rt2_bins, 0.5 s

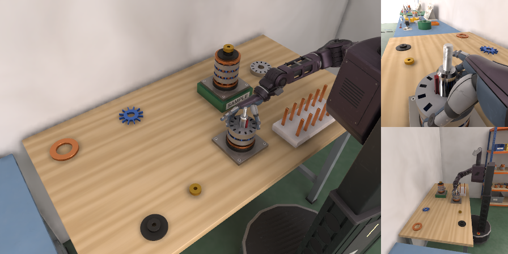R 275 228 101, -55 34 -76, 42 90 9, 81, tips 12 -12 102, 27 119 83, 3 94 104, -11 92 101, -24 85 87. Base. Camera -363 691 891, 64 -26 -72, -38 -92 0

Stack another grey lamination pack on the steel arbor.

0 128 127 139 128 128 128 0 130 91 118 124 126 130 127 165 116 127 154 114 124 147 112 128 128 128
